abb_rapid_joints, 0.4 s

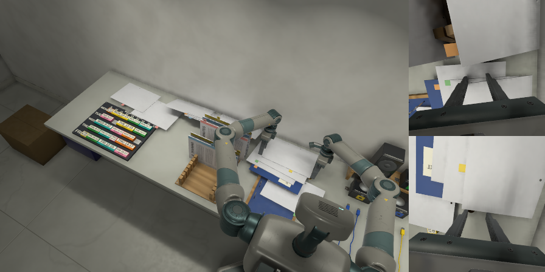R joints 86 6 -98 58 97 -85 -37, 697 -7 32, -14 0 -99, 99 -2 -14, 54. L joints 82 36 -89 68 -91 90 -59, 703 314 34, -13 1 -99, 99 -1 -13, 54. Torso joints 651. Base. Camera -357 149 1387, 56 30 -77, 49 -87 2
T_ROB_R: MoveAbsJ [85.6,5.9,-98.2,57.8,97.0,-84.9,-37.3], vmax, fine, tool0;
T_ROB_R: g_MoveTo 54.1;
T_ROB_L: MoveAbsJ [81.6,35.7,-89.0,68.0,-91.2,90.3,-58.5], vmax, fine, tool0;
T_ROB_L: g_MoveTo 53.9;
Set_torso [650.8];
Set_base [0.0,0.0,0.0];

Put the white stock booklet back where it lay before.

T_ROB_R: MoveAbsJ [85.6,5.5,-97.6,57.8,97.1,-84.3,-37.0], vmax, fine, tool0;
T_ROB_R: g_MoveTo 54.0;
T_ROB_L: MoveAbsJ [81.7,35.5,-88.6,68.3,-90.6,90.3,-58.1], vmax, fine, tool0;
Set_base [0.0,0.2,0.0];
